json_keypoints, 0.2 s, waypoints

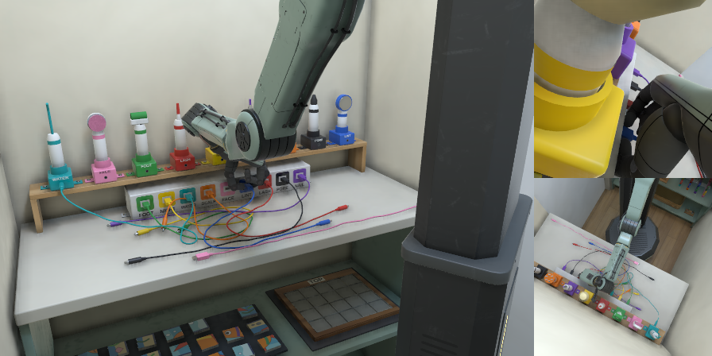R 528 -377 36, 2 -8 -100, -63 -77 5, 9, tips 19 37 128, 24 76 130, 8 53 81, -13 49 71. Base. Camera -204 632 533, 52 -78 -35, -84 -55 -2
{"arm": {"points": [525.0, -367.8, 156.0, 536.9, -366.1, 35.8, 518.6, -388.3, 37.1], "thumb": [19.0, 36.7, 127.6], "index": [23.8, 76.3, 129.7], "middle": [8.2, 53.0, 80.8], "ring": [-13.4, 49.4, 71.4]}, "base": [0.0, 0.0, 0.000]}

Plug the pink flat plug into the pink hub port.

{"arm": {"points": [517.4, -363.3, 159.9, 529.6, -361.1, 39.6, 510.6, -384.3, 41.0], "thumb": [21.7, 35.8, 128.2], "index": [23.8, 77.2, 130.7], "middle": [8.2, 53.0, 87.8], "ring": [-13.5, 48.4, 78.4]}, "base": [-0.1, 0.0, 0.000]}
